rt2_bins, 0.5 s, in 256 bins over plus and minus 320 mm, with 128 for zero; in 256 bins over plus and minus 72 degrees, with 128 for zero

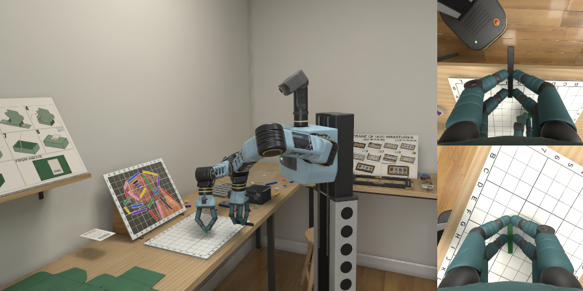R 500 58 45, 6 29 -95, 98 -21 0, 0, tips 19 -5 130, 19 8 131, -19 11 131, -19 -11 131. L 363 86 69, 0 0 -100, 61 79 0, 5, tips 19 11 131, 19 -10 131, -19 -10 131, -19 11 131. Base. Camera 657 1351 585, -17 -97 -15, -98 18 -4

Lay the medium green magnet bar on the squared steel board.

0 128 127 121 128 128 128 255 128 128 128 128 128 128 128 128 128 128 128 128 128 128 128 128 128 128 255 128 128 128 128 128 128 128 128 128 128 128 128 128 128 128
